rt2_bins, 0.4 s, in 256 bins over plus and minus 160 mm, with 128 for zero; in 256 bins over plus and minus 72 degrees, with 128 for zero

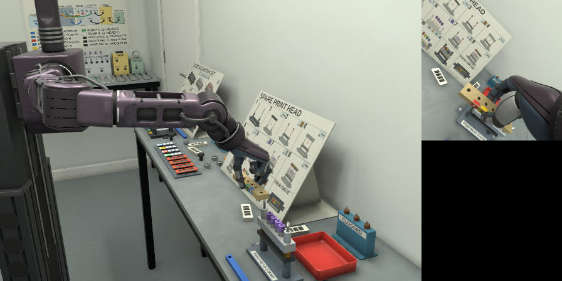R 549 -396 180, 0 1 -100, 96 29 0, 21, tips 12 21 105, 20 54 106, 6 55 105, -8 34 48, -18 34 44. Base. Camera 420 -1202 559, 5 94 -33, 100 -7 -3

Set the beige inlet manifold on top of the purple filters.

0 156 96 119 128 128 127 237 128 128 128 128 128 128 128 128 128 128 128 128 128 128 128 128 128 128
